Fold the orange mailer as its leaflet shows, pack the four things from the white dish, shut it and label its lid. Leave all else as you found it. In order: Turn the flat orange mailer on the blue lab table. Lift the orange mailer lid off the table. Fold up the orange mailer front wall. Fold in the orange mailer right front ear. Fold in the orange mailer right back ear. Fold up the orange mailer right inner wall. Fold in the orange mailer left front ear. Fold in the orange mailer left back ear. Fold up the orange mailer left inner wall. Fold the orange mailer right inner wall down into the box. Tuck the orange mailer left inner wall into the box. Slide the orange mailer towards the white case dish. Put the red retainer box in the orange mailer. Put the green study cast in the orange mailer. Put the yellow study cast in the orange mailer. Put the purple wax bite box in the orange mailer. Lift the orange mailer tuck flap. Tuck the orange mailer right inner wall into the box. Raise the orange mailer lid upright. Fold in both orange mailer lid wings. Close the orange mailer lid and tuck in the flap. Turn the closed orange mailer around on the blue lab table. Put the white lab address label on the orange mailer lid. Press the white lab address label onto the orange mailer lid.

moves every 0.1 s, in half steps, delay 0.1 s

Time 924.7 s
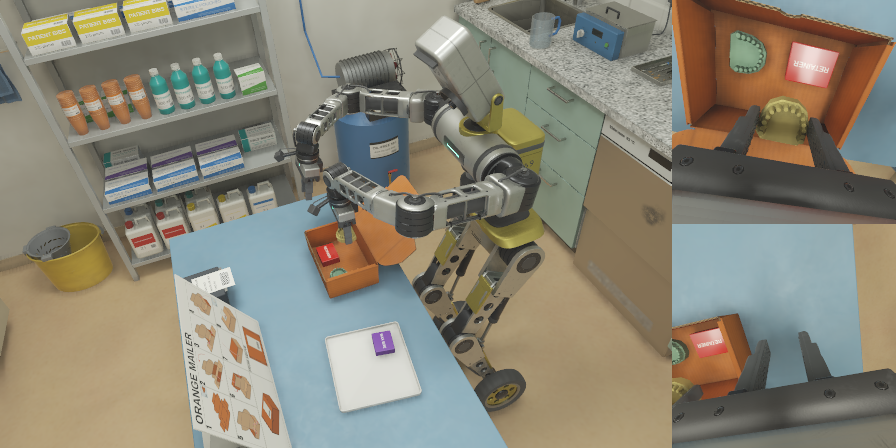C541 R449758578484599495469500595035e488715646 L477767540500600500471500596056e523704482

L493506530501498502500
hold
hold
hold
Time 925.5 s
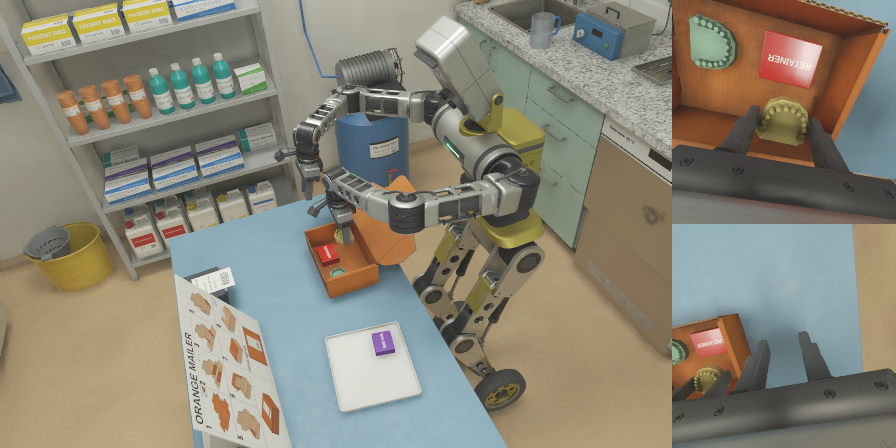C541 R449758578484599495469500595035e488715646 L475779546500600500470500595056e519710490

L500558500
L500542500
L500522500
hold
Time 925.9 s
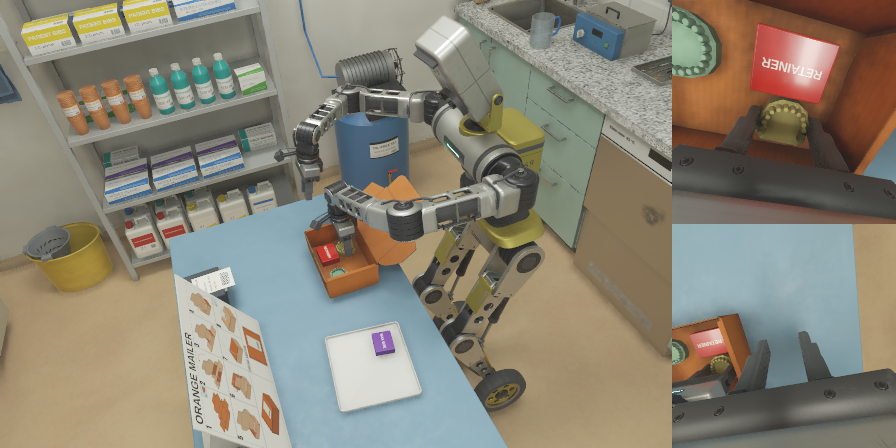C541 R449758579484599495469500595035e488715646 L475788546500600500470500595056e518715491

hold
hold
L500500500500500500511
hold
hold
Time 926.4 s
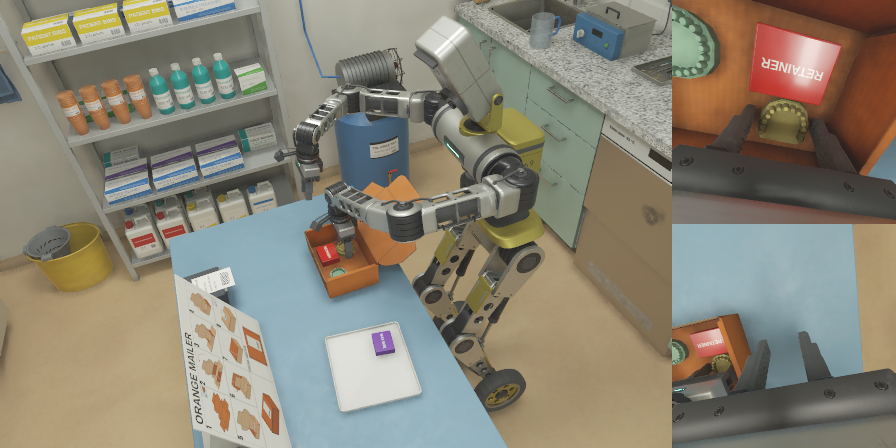C541 R449758578484599495469500595035e488715646 L475788546500600500470500595067e518716491

hold
L500480500
L500444500
L501416497
L504408494
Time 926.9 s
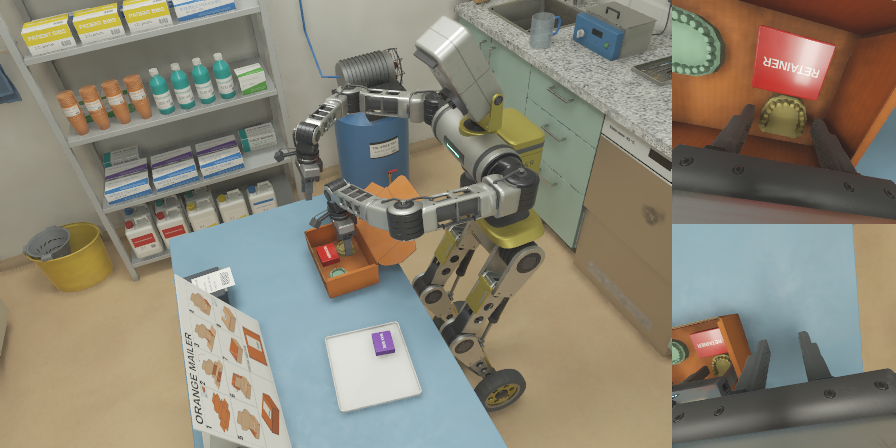C541 R449758578484599495469500595035e488715646 L475783546499600500470500595067e519713490

L506422477
L514450448499504498500
L520478420
L524496402500506500500
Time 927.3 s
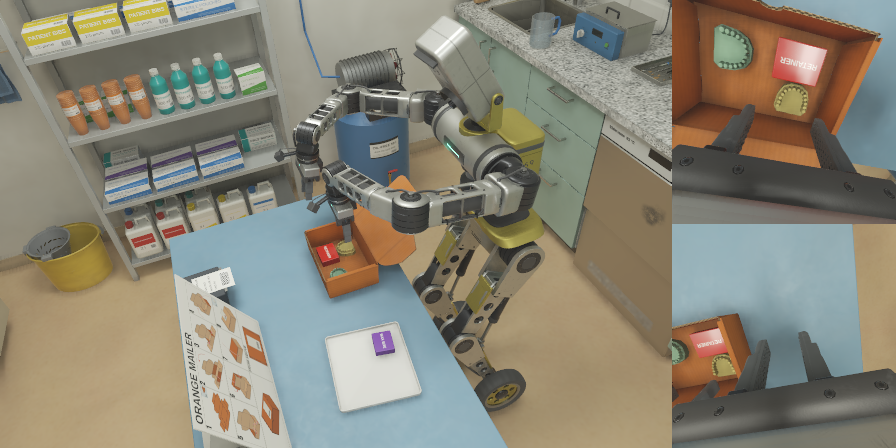C541 R449758579484599495469500595035e488715646 L477767541500600500471500596067e522704484

L527506394500506500500
L528508392500506500500
L529508393499506498500e558498428
L529508393499506498500
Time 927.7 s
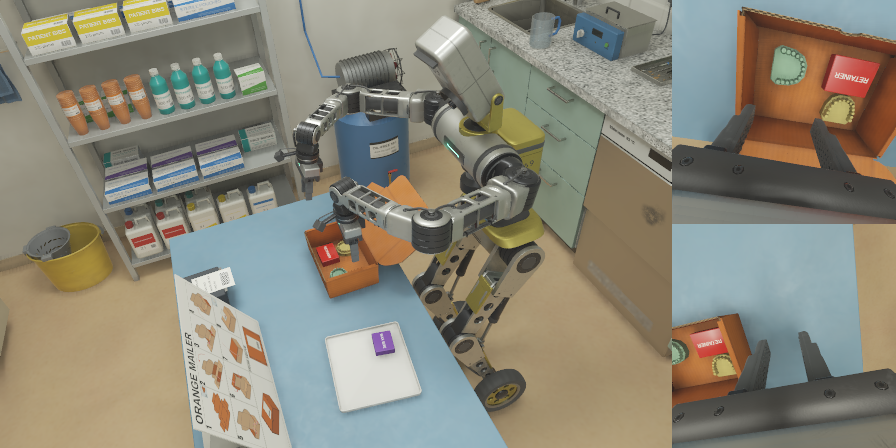C541 R449758578484599495469500595035e488715646 L483767516499600500475499597067e535704462

L527508394500506500500
L527510394500506500500
L527514394499506498500
L527518394499506498500
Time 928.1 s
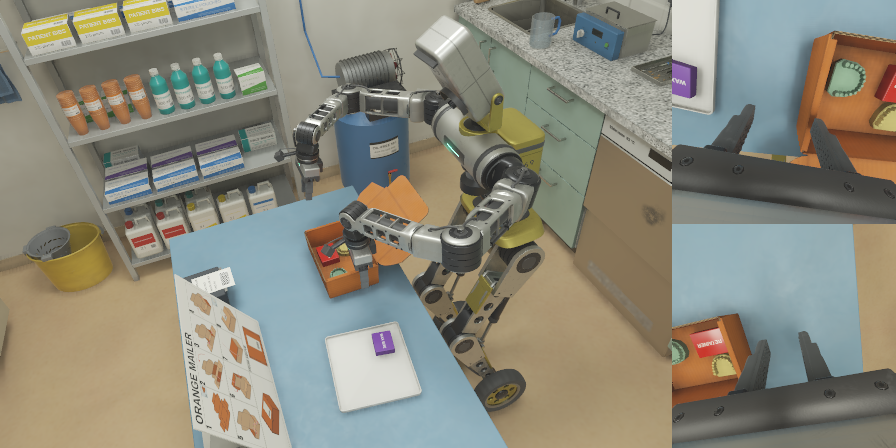C541 R449758578484599495469500595035e488715646 L489769493500600501480499598067e550706450

L528522396
L528524396500504500500
L526526397500506500500
L525526395498506501500e554506479
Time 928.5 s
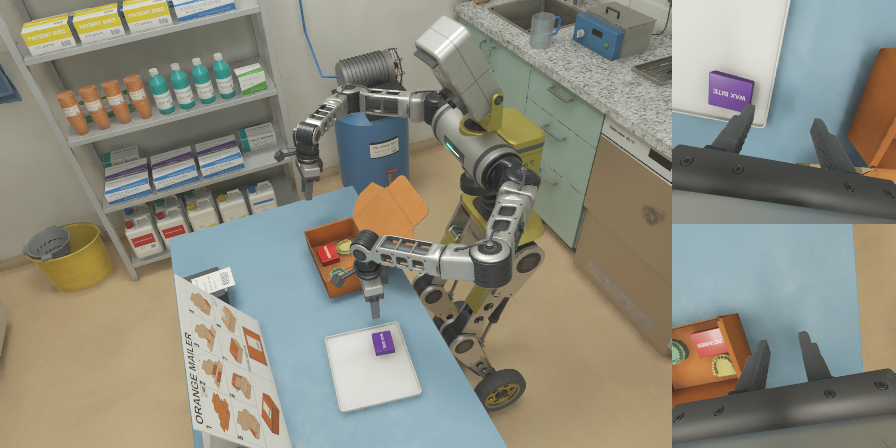C541 R449758578484599495469500595035e488715646 L494773473500600501483499599067e560709444

L522520419498504501500
L510508461
L501500493
hold
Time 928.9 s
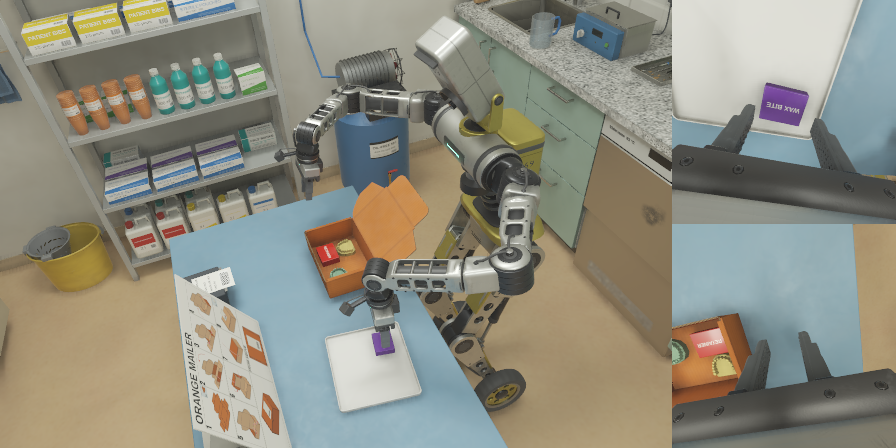C541 R449758578484599495469500595035e488715646 L498778456500600500486500599067e568710441

hold
hold
hold
L498500501
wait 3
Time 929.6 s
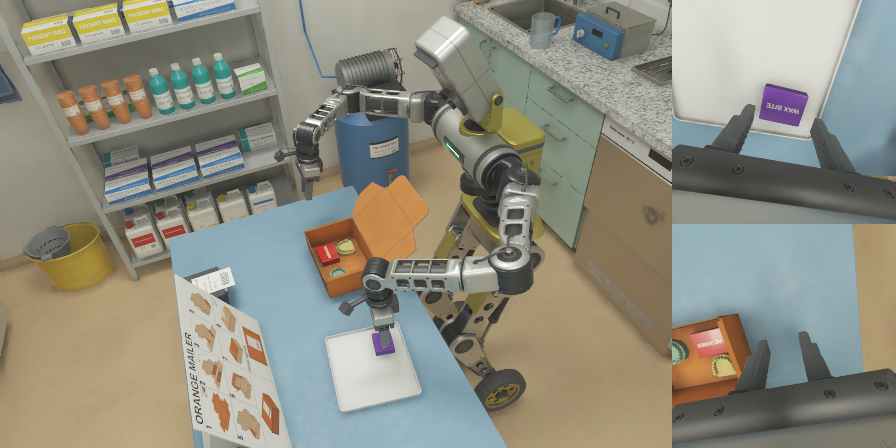C541 R449758578484599495469500595035e488715646 L498777457500600500486500599067e568710441

L500522500500502500507
L502544499
L501554497
L501548497
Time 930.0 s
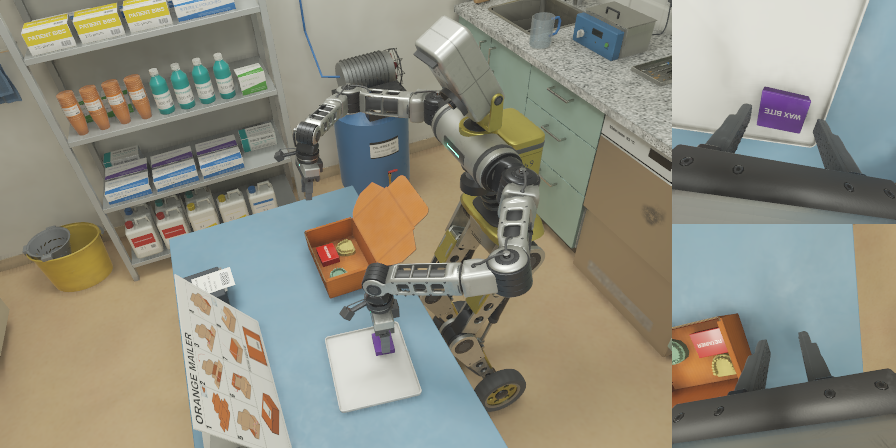C541 R449758578484599495469500595035e488715646 L498785456500600500487500599074e567713441

L502530499
L500510500
hold
hold
L500500500500500500497
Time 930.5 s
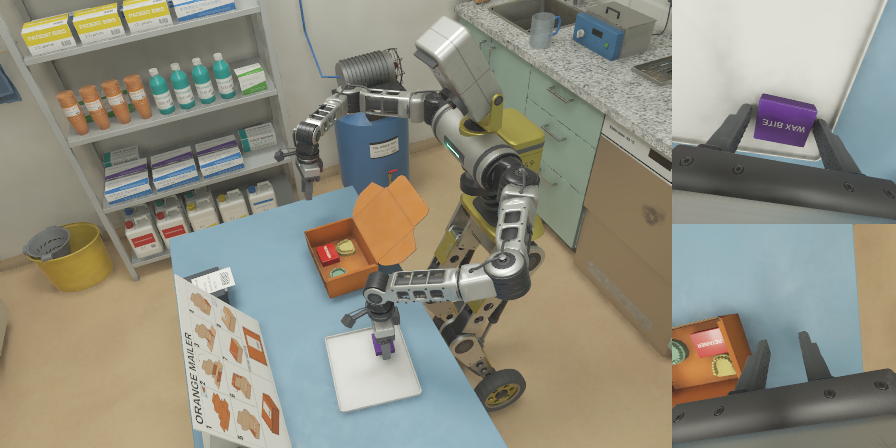C541 R449758578484599495469500595035e488715646 L498789456500600500487500599074e566714441

hold
L500500500500500500497
hold
L500500500500500500497
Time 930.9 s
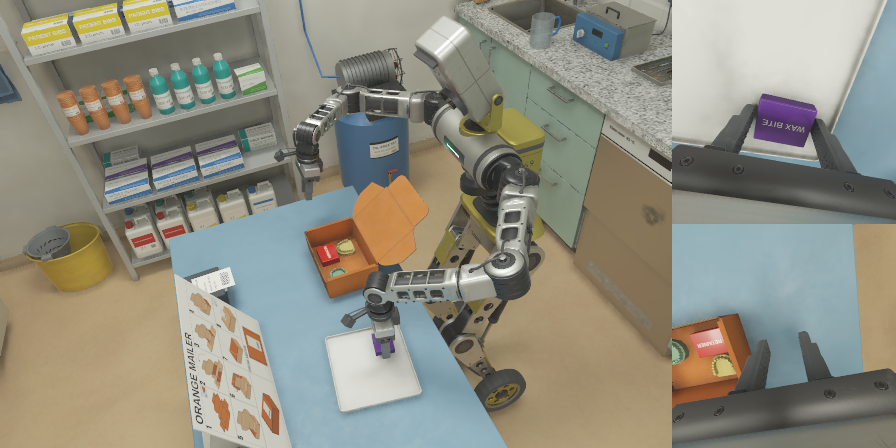C541 R449758578484599495469500595035e488715646 L498789456500600500487500599068e566714441

hold
L500500500500500500497
hold
L500500500500500500497
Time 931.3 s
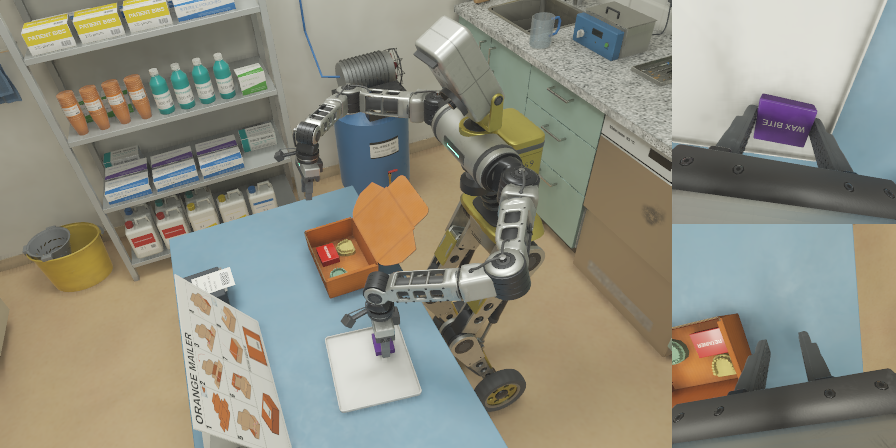C541 R449758578484599495469500595035e488715646 L498789456500600500487500599062e566714441

hold
L500500500500500500497
hold
L501494502
L498470505500500500497
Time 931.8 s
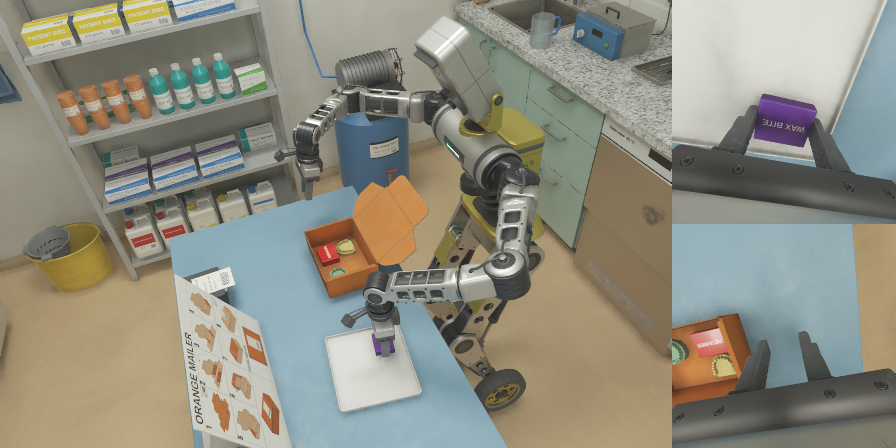C541 R449758578484599495469500595035e488715646 L498788456500600500487500599059e567714441

L497444515
L491432540500498500500
L484432566500494500500
L478440585499492498500
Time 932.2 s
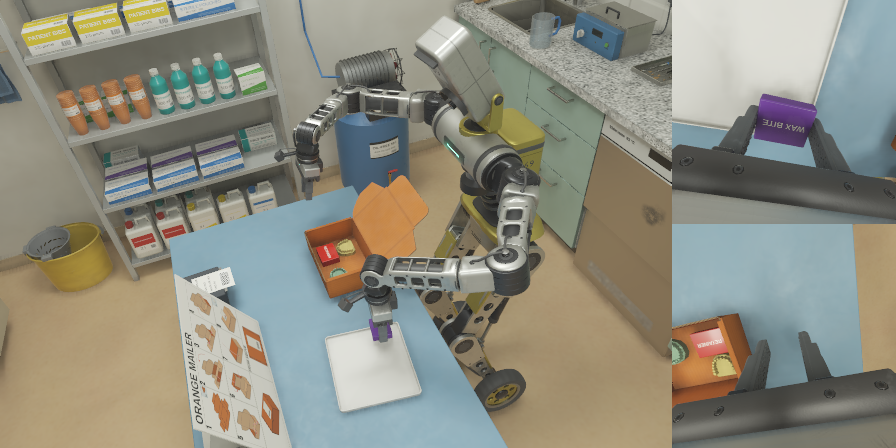C541 R449758578484599495469500595035e488715646 L497775465499600500485500599059e565710442

L477450597501492497500e449472524
L477466604502492499500e443476529
L474478607500492500500e438480536
L475486609500492500500e434484542
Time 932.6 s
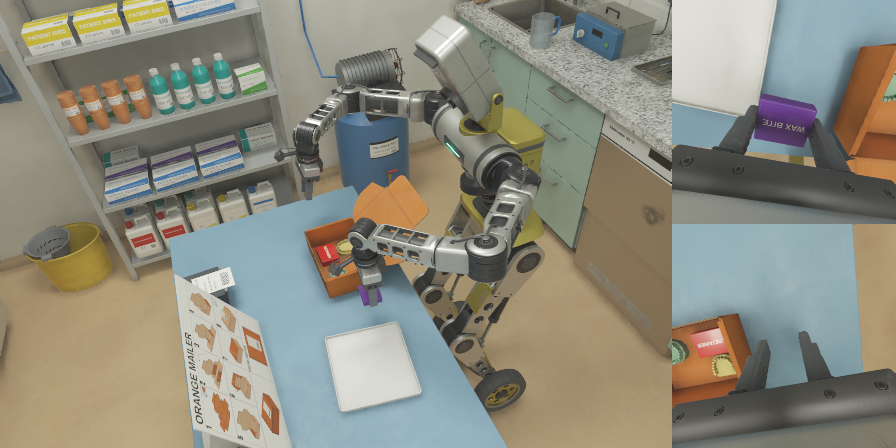C541 R449758578484599495469500595035e488715646 L491767486500600500479500598059e552705448

L475490609500492500500
L473494610501492502500
L475502609500492500500
L476510602502492499500
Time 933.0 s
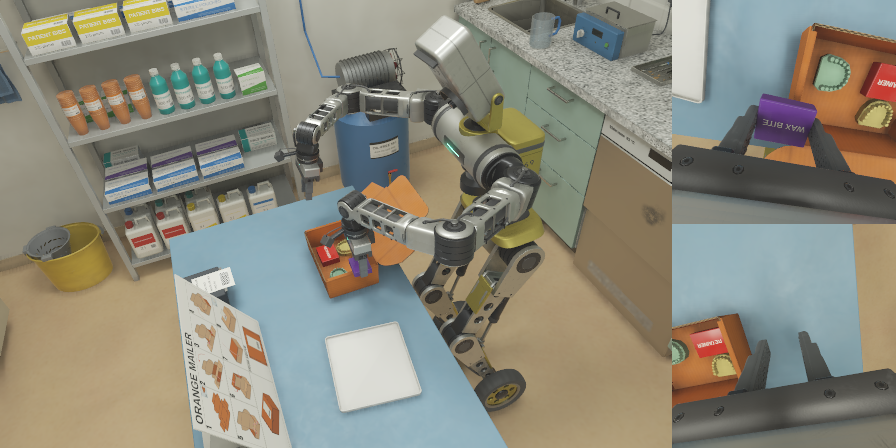C541 R449758578484598495469500595035e488715646 L487766507500600500474500597059e541703457

L478514590502492499500
L489510553
L496504518
L500500500501500502500
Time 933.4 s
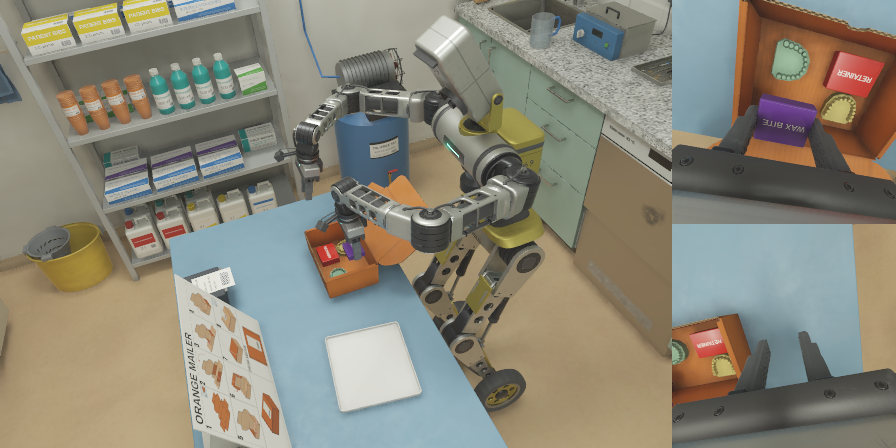C541 R449758579484599495469500595035e488715646 L483768523501600500469500595059e530704469

hold
hold
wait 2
L501500497
hold
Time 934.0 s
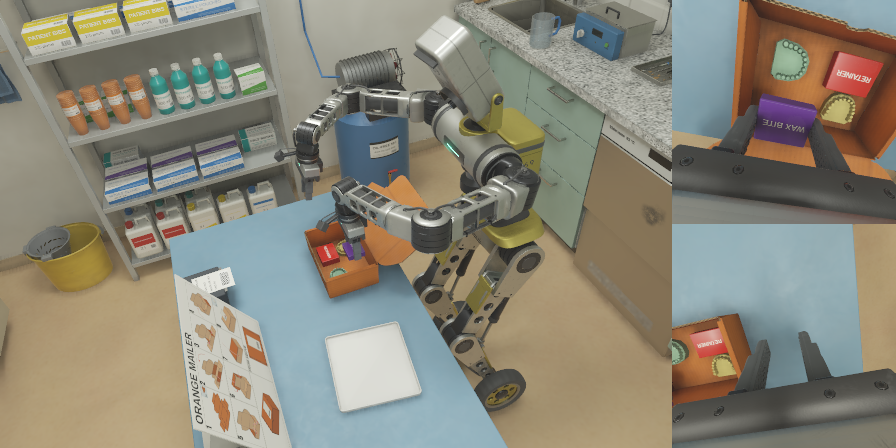C541 R449758578484599495469500595035e488715646 L483768523500600500469500595059e530704468

hold
hold
L500534500
L500568500
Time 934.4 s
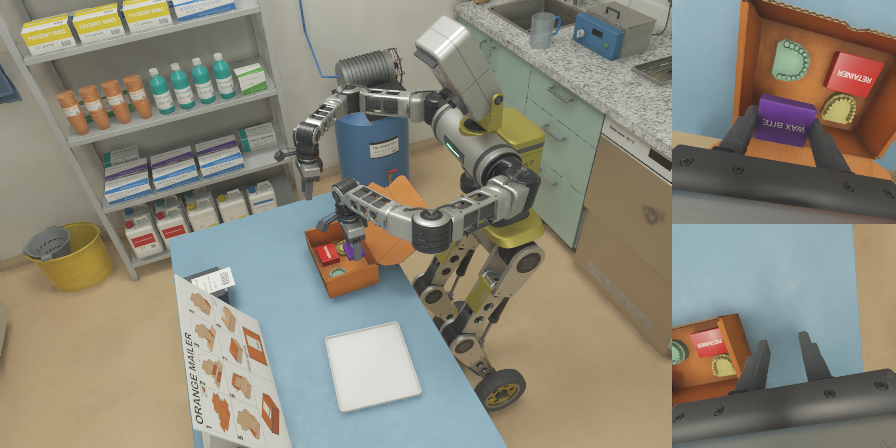C541 R449758579484599495469500595035e488715646 L483768522500600500470500595059e531704468

L500580500
L498570501e494526505
L498556501e496522505
L500542500e496522505
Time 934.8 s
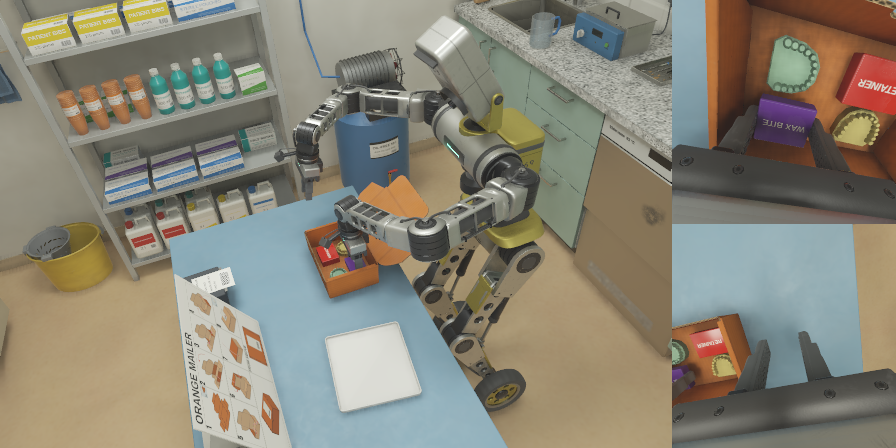C541 R449758579484599495469500595035e488715646 L483785522500600500470500595059e529712469

L502524499e500510500
L500506500e500500500
hold
hold
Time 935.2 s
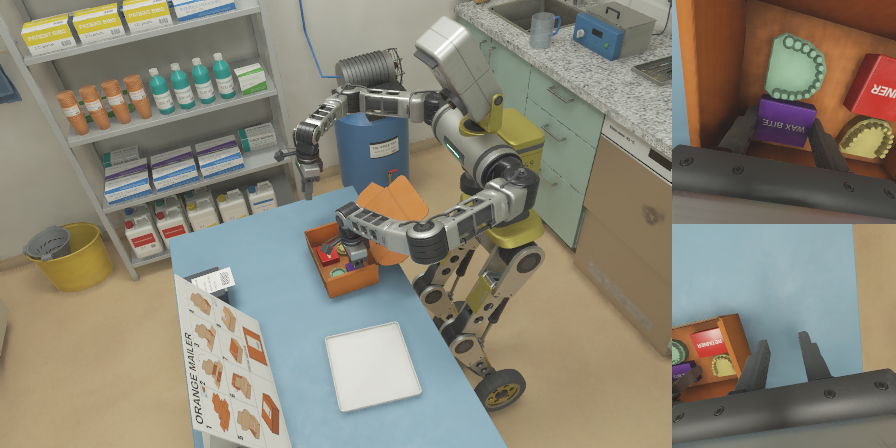C541 R449758578484598495469500595035e488715646 L483788522500600500470500595059e529713470

L500500500500500500511
L500500500
hold
hold
L500494500
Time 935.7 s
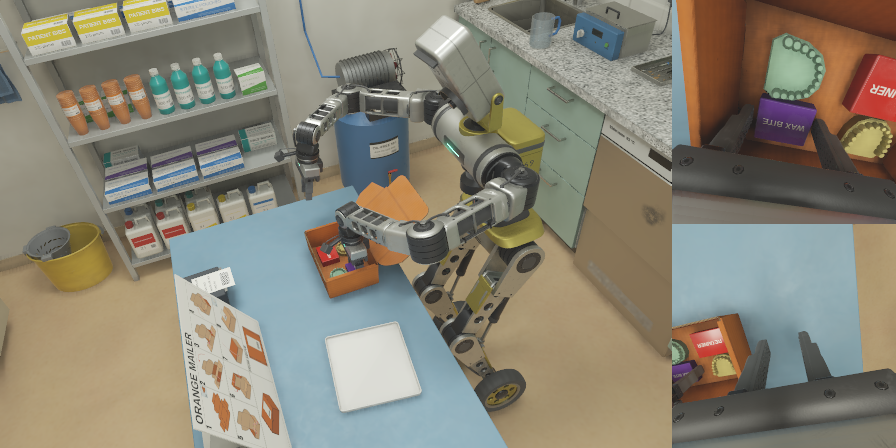C541 R449758578484599495469500595035e488715646 L483788522500600500470500595070e529713470

L500464500
L500432500
L496412497
L489410492
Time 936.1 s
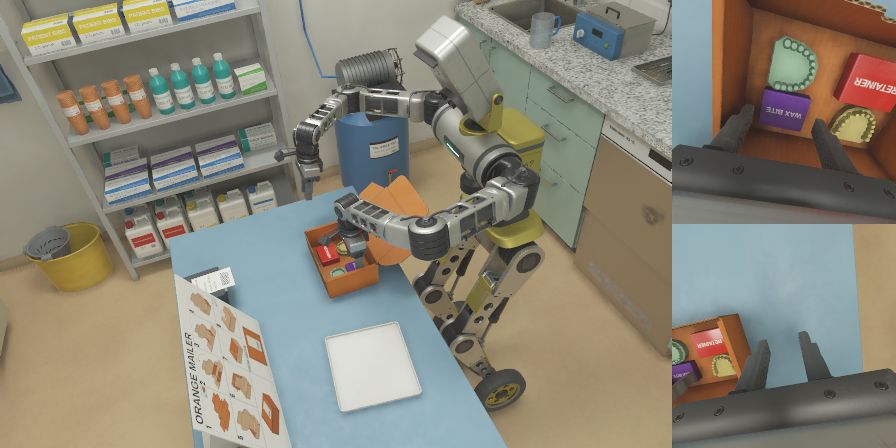C541 R449758578484599495469500595035e488715646 L483779522500600500470500595070e529710469

L469424478508500503500
L447440462518500504500
L432452449523500506500
L429460449522500507500
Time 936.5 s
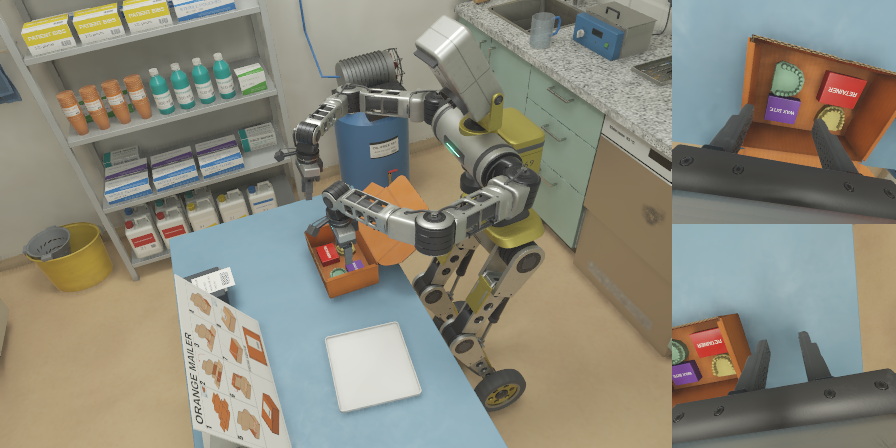C541 R449758578484599495469500595035e488715646 L475763516497600509470491595070e532704466

L456478466512500505500
L485492488
hold
L500500500500500500500
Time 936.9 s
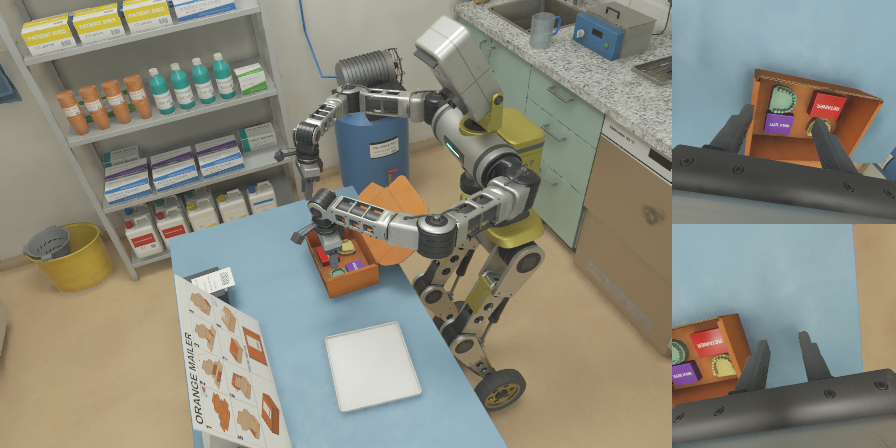C541 R449758579484599495469500595035e488715646 L467759511495598516470483594070e533705465

hold
B499500500
B491500500
B477500500
L504498503 B468500500
B470500500
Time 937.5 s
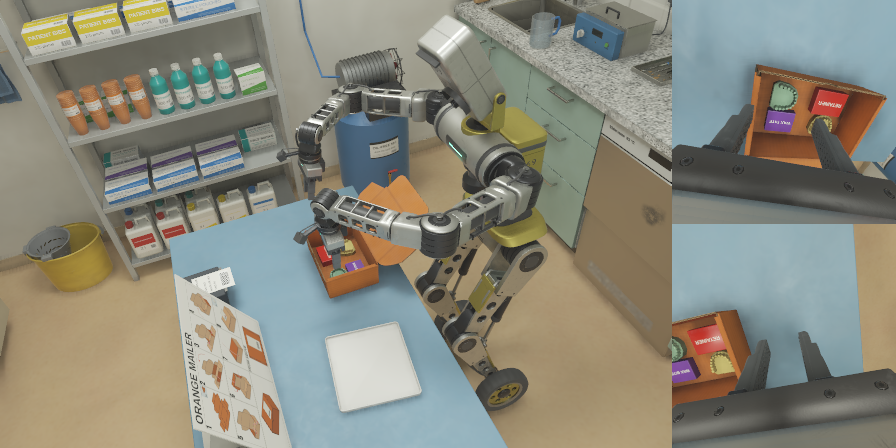C541 R452758580484599495469500595035e492715648 L470759512495598517470483594070e537705467

B483500500
hold
hold
hold
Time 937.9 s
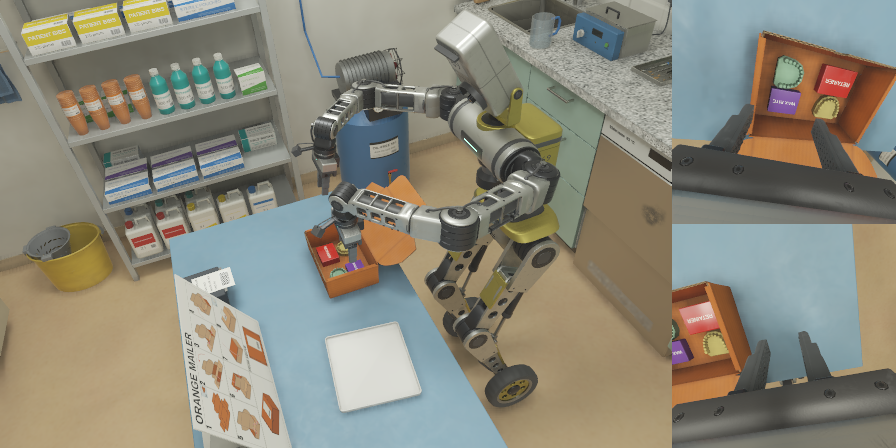C541 R461758582483598495469500595035e500715650 L479759515495598516470483594070e545705469

hold
hold
hold
R500500500500500500495 L519496493504518525470
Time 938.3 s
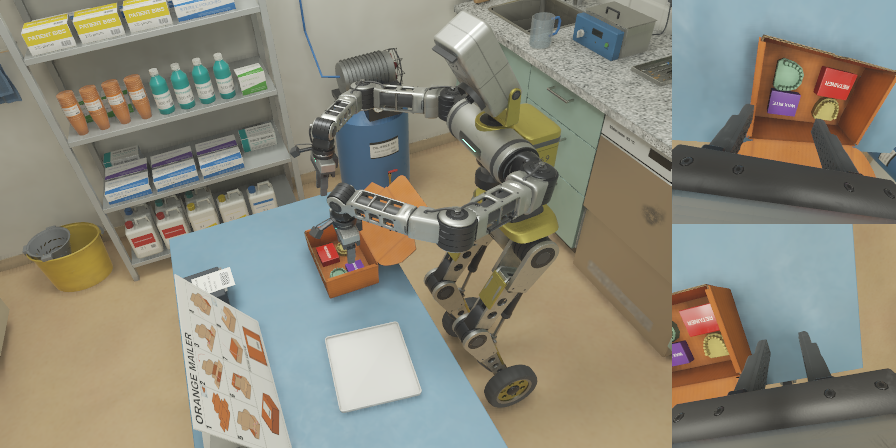C541 R460758582484599495469500595035e499715650 L479759514495598517470483594070e544705469

L538492487507538548500
R502498499500500500495 L547486483508546559500
L547484487510546560500
R498502501500500500495 L548484489509544558500
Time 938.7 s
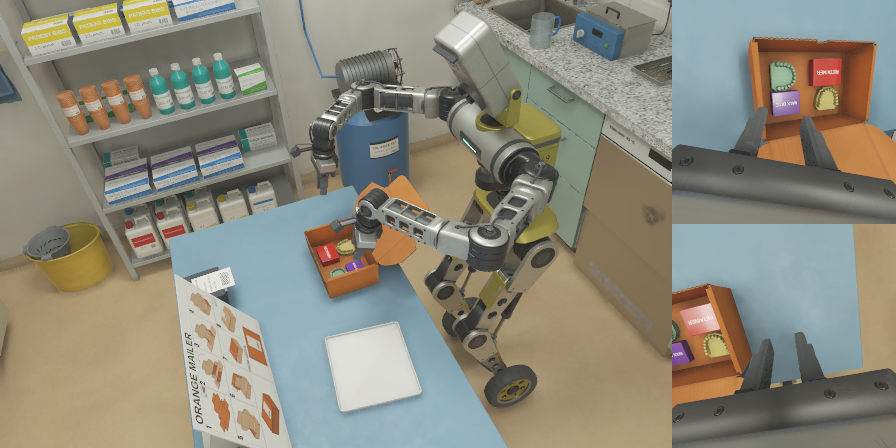C541 R460758582484599495469500595027e499715650 L486757512467591526503474596040e558707455

R500500500 L551484490509544558500
R500500500500500500495 L552484492508546559500
R500500500 L552484492508546556500
R500500500500500500495 L547484492507540550500
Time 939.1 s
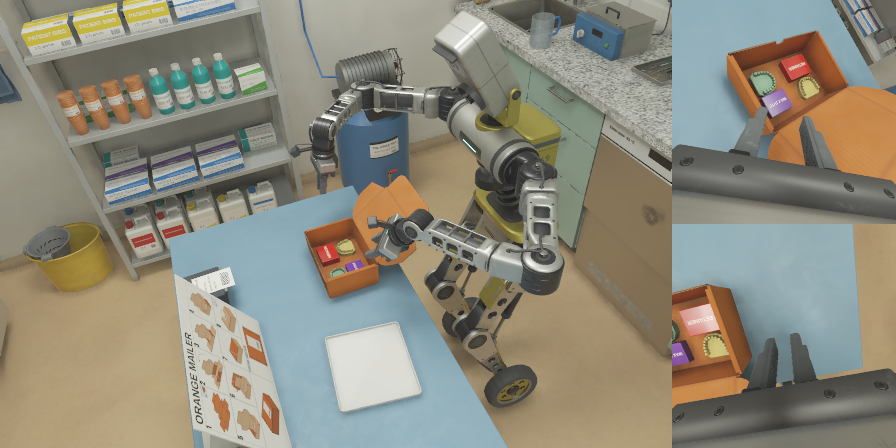C541 R460758582484599495469500595017e499715650 L497753510444568547546479586040e584715443

L541486493507534544500
R500500500500500500497 L538488494506532542500
L535488494505530540500
R499500498500500500497 L535488494506528538500e550516506
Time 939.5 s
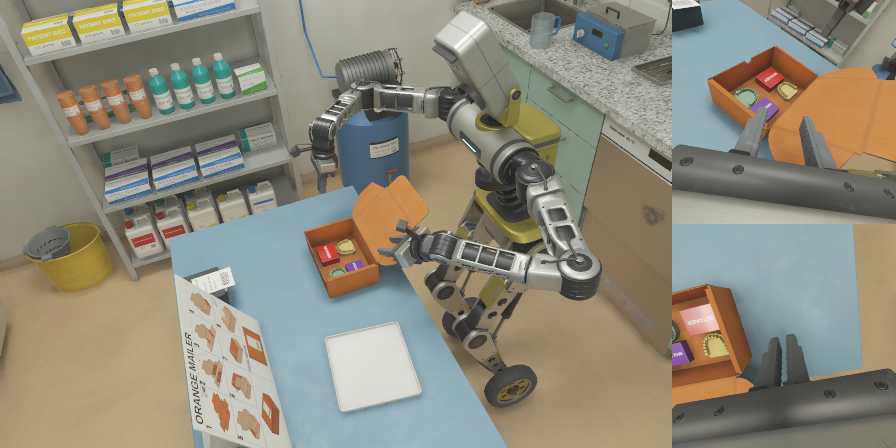C541 R460758582484599494469500595008e499715650 L508750508439544566572496569040e606719441

R498502496 L538488496506530538500e541514506
R493508477487498491500 L547490505505532540500e538510508
R487514453471498483500 L555488515505534545500e532504506
R480520429456496475500 L564490524507534546500e525498505
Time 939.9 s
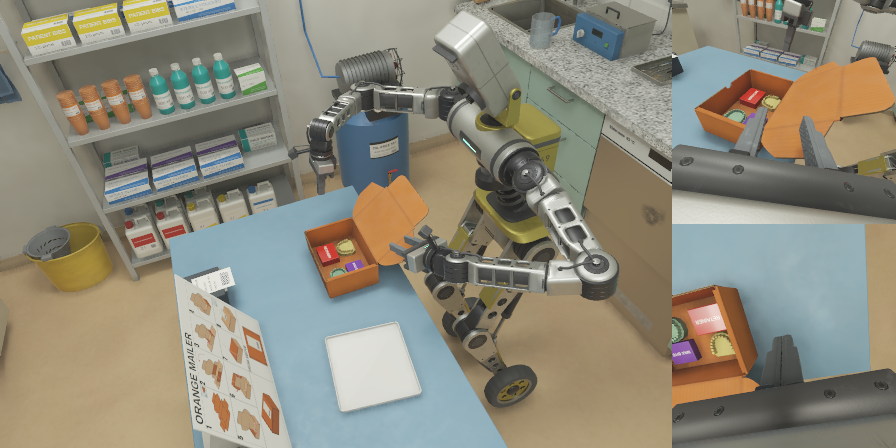C541 R459759579488599488469508595000e499716649 L516748508445526579583514554040e613721442

R474524410443494468500 L570490532507536546500
R470526401437494465500 L573490537506536546500
R469524399436496463500 L575490538507536548500
R477516424451498473500 L557494527505526536500
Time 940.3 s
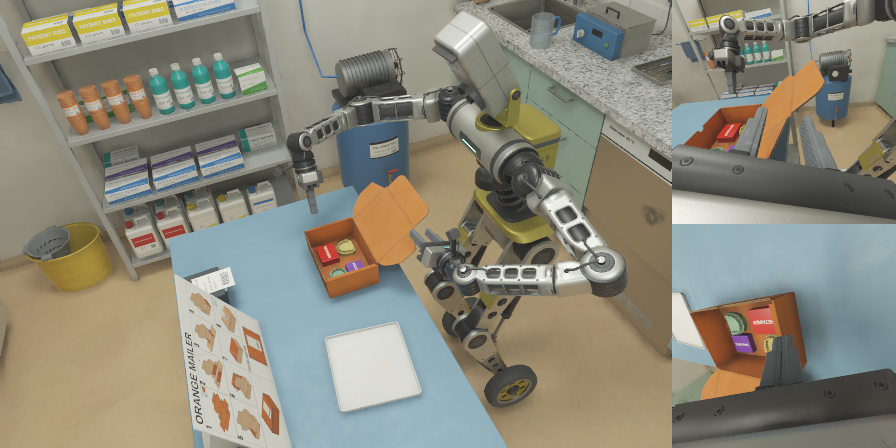C541 R454764560512585449473552581000e497725641 L531746515462506592585541533040e617721443

R489508465476498488500 L526498511502512517500
R498500492
hold
R500500500
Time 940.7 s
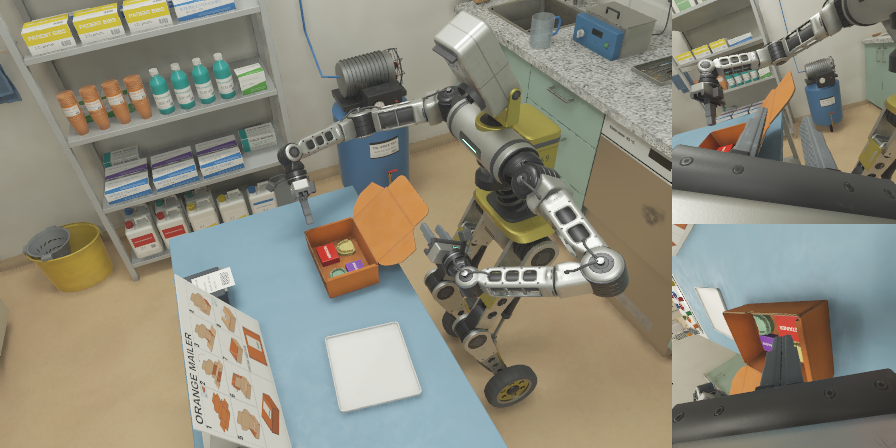C541 R452765552521574436477567571000e496731633 L537745517469500595582550526040e618721443

hold
hold
R499498503 L498500501
hold
hold
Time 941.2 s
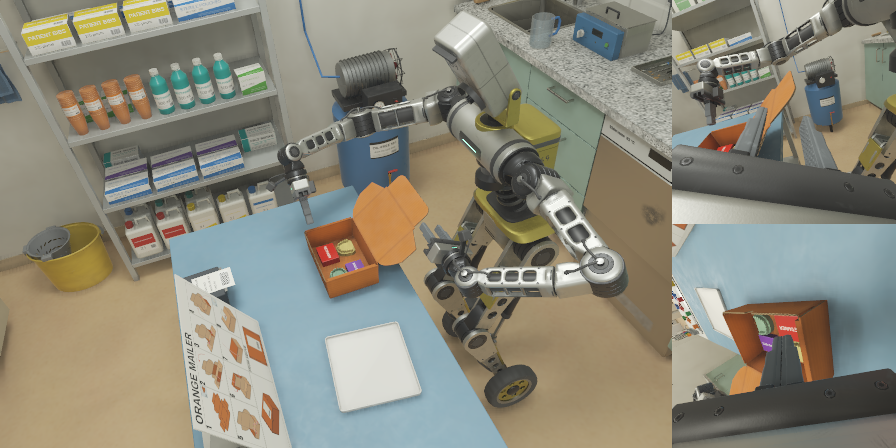C541 R452765553520574436477567571000e496731633 L536745517469500595582550526040e618721443

R500502500 L499500503
R499508498 L495500516
R499516498 L489500532
R499520498 L487500540
R500520500 L487498540
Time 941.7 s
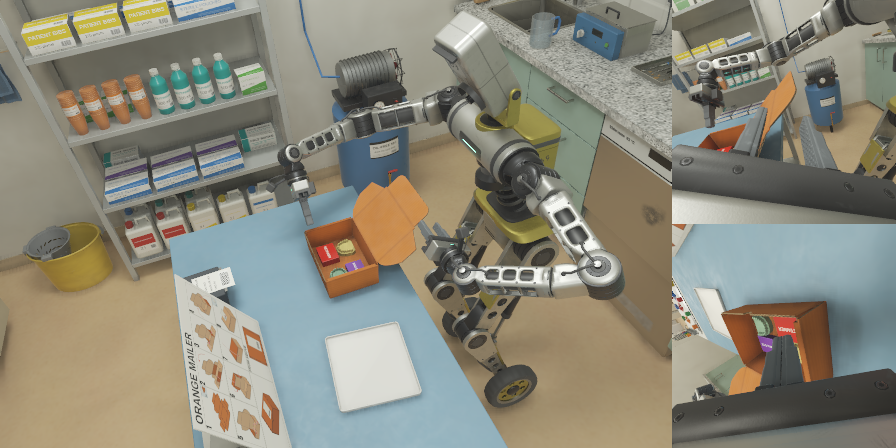C541 R451767552520574436477567571000e496733633 L535745522469500595582550526040e615725443

R500518500 L489498539
R499518498 L489500537
R499512498 L493500522
hold
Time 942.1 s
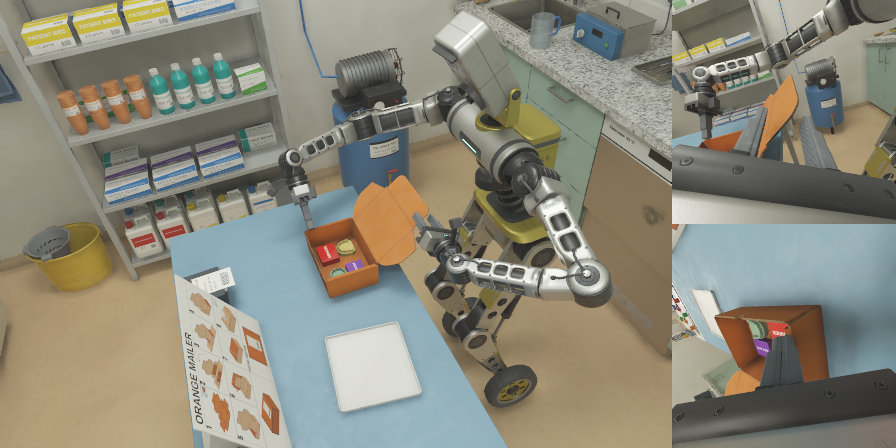C541 R451770552521574436477567571000e497734633 L533745529469500595582550526040e611730443

hold
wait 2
L500500500500500500460
hold
hold
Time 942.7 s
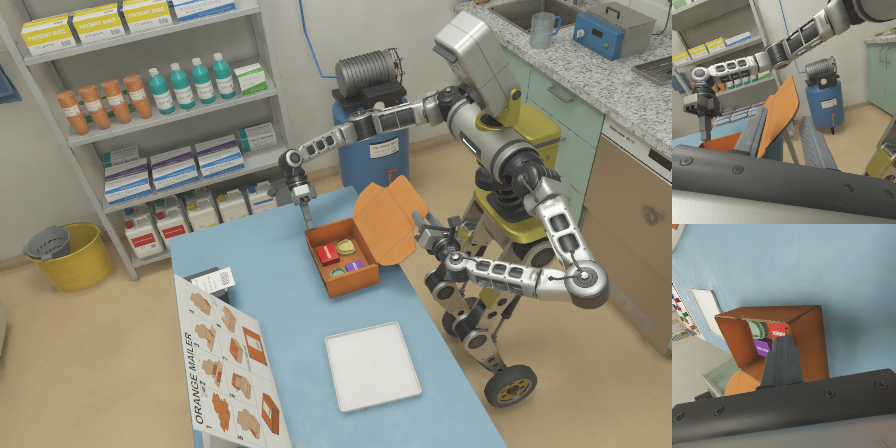C541 R451771552521574436477567570000e497734632 L532745530469500595582550526017e611730443

hold
L484486495504500491500
L457460486509500478500
L438448480516500456500
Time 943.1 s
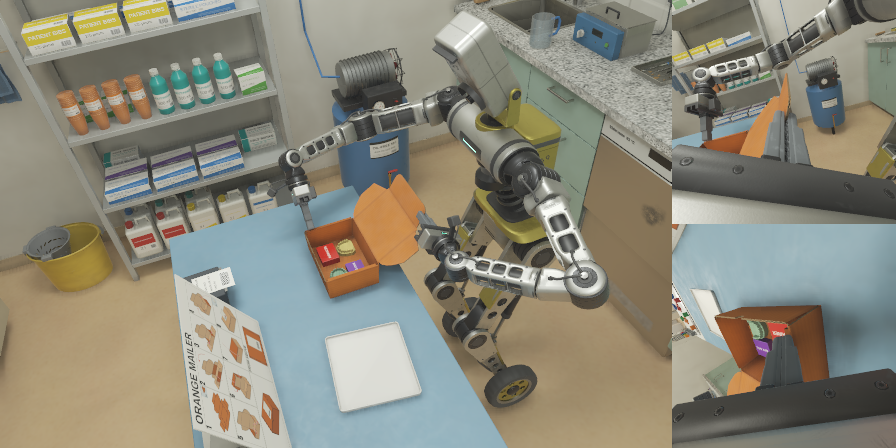C541 R451771552521574436477567570000e497734632 L531744530469500595583549527002e610730443

L435456479524500432500
L435468479529500416500
L438478480531498410500
L438488480530498409500
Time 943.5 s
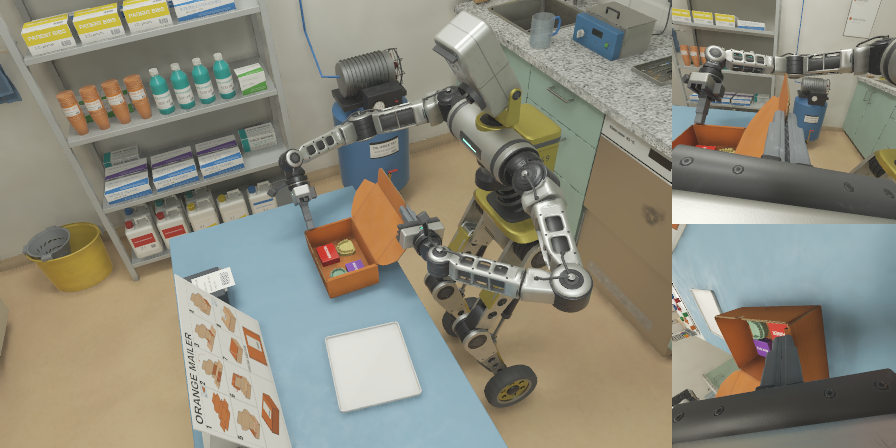C541 R451771552520574436477567570000e497734632 L518734526470500595595505530002e600731443

L438496480530498409500e452490502
L441502481530498409500e453488504
L444508482530498409500e454488506
L446514482530498409500
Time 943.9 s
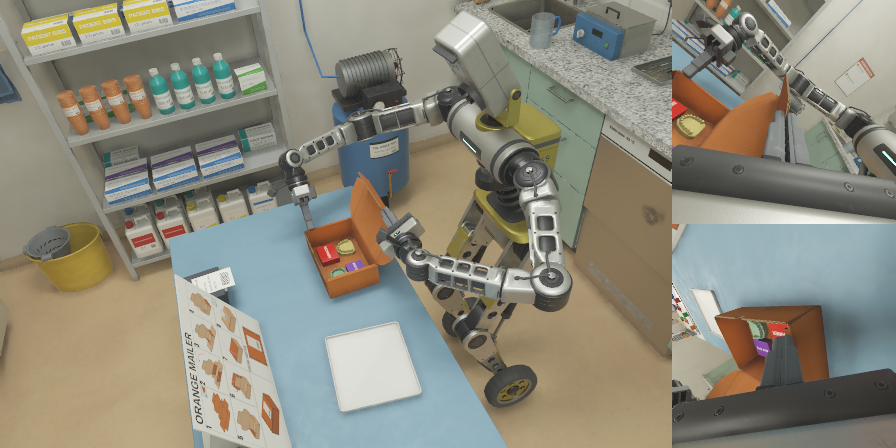C541 R451771552521574436477567570000e497734632 L504732521470500595570433522002e587729444

L449518483529498411500
L454522485529498411500
L458526488528498409500
L463528489528498409500
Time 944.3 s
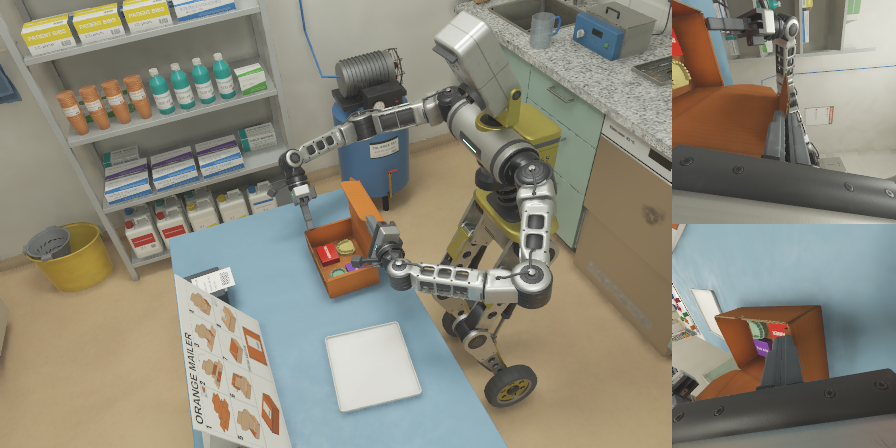C541 R451771552521574436477567570000e497734632 L495735518470500595521402506002e580728445

L469530491528498409500
L474530493527498412500e477488507
L478530493527498412500e477486507
L484530495526500410500e477486507
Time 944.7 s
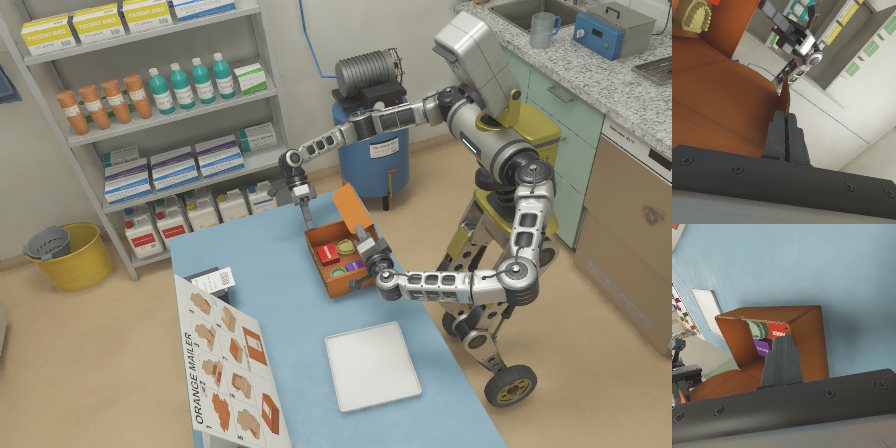C541 R451771552521574436477567570000e497734632 L488741516469499595450415483002e573726448

L487528496528500409500e477488507
L489522496521500431500
L495510498510500466500
L500498500496500509500
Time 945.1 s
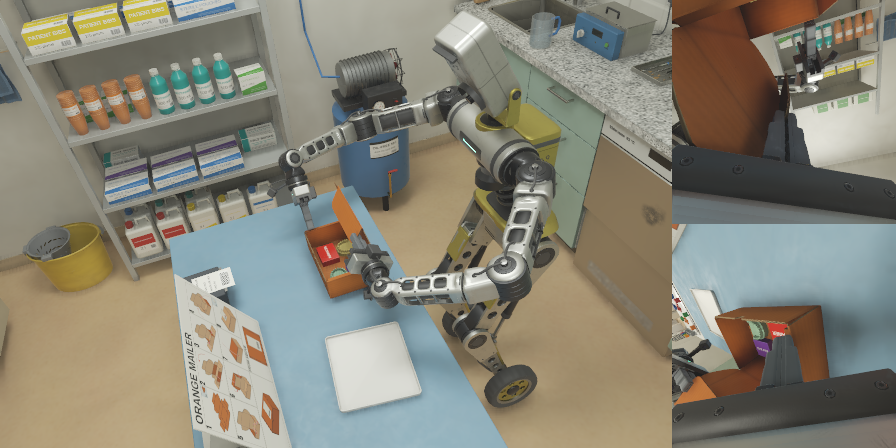C541 R451771552521574436477567570000e497734632 L485746515469499595414458471002e570725449

L500486500481500550500
L497480499472500577500
L497476499471500584500
L503474501471500584500
